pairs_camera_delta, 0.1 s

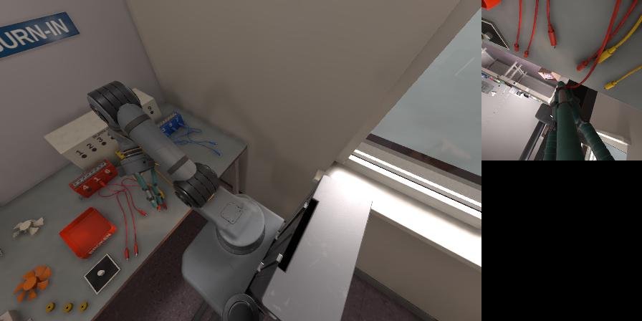R -336 170 672, 32 93 16, -16 -11 98, 13. Base. Camera 728, 0 -58 -82

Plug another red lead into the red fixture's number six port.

position x=-13 y=-10 z=-2 rotation rx=+3.0 ry=+11.0 rz=+13.0 grip=-13
